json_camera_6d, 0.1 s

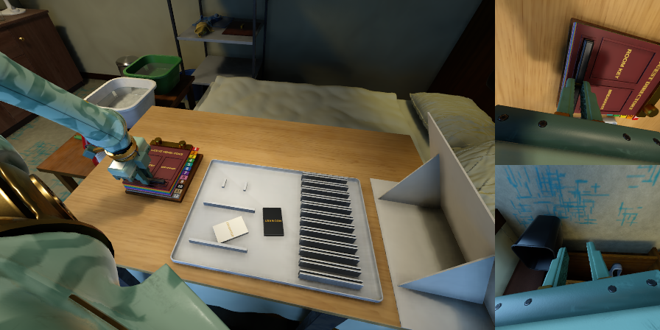R 313 914 374, 38 76 52, 4 -58 81, 30. L -296 37 665, 6 57 82, 19 -81 55, 11. Base. Head 39 46. Camera 1360, 0 -70 -72
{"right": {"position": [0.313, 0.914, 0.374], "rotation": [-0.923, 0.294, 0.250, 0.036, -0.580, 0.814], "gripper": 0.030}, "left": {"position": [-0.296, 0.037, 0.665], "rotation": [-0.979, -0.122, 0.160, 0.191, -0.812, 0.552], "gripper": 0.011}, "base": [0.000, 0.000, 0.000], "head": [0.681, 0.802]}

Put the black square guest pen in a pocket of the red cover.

{"right": {"position": [0.313, 0.914, 0.374], "rotation": [-0.923, 0.294, 0.250, 0.036, -0.580, 0.814], "gripper": 0.030}, "left": {"position": [-0.298, 0.039, 0.664], "rotation": [-0.979, -0.122, 0.161, 0.191, -0.812, 0.551], "gripper": 0.000}, "base": [0.000, 0.000, 0.000], "head": [0.679, 0.803]}
